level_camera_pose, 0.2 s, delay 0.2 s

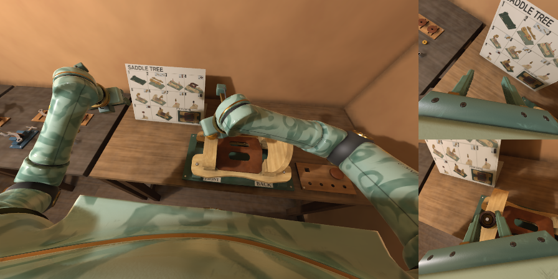R 10 394 316, -24 81 53, 91 0 41, 31. L -353 378 410, -17 79 60, 96 0 27, 62. Base. Camera 653, 0 84 55, 100 0 0
R502598329476581553591500541031 L412594353483579560596500527062 B500500500

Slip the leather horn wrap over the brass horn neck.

R503601329476581553591500541000 L412595352
